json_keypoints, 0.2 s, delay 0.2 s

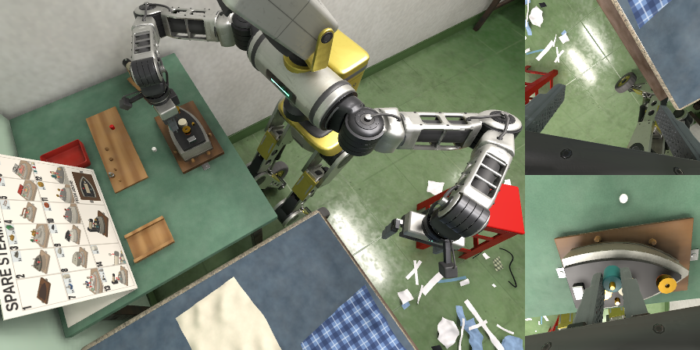R 370 -193 127, 1 0 -100, -4 -100 0, 20. L 90 479 147, 0 0 -100, 57 -82 0, 110. Base. Camera 463 395 863, -25 -35 -90, -79 61 -1
{"right": {"points": [369.3, -193.4, 246.7, 370.8, -173.1, 126.7, 369.0, -213.4, 126.7]}, "left": {"points": [89.9, 479.3, 266.6, 126.9, 425.8, 146.6, 52.3, 532.3, 146.6]}, "base": [0.0, 0.0, 0.000]}

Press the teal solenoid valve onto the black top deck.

{"right": {"points": [312.8, -184.0, 248.6, 314.1, -174.5, 128.5, 311.0, -194.6, 128.6]}}
